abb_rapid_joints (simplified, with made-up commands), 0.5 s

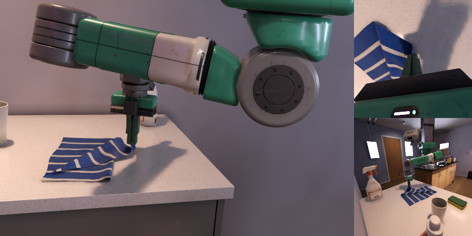R joints -95 97 99 107 -94 -79 -14, 344 333 950, 0 1 -100, 5 -100 -1, 2. Torso joints 204. Base. Camera -661 20 1306, 95 19 -27, 21 -97 7
MoveAbsJ [-95.5,97.4,99.3,107.0,-93.8,-78.9,-13.8], v10, fine, tool0;
g_MoveTo 1.8;
Set_torso [203.8];
Set_base [0.0,0.0,0.0];

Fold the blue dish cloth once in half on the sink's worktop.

MoveAbsJ [-93.8,99.7,96.2,93.0,-95.9,-82.4,8.4], v200, fine, tool0;
g_MoveTo 2.8;
Set_torso [204.9];
Set_base [0.1,-0.2,0.0];
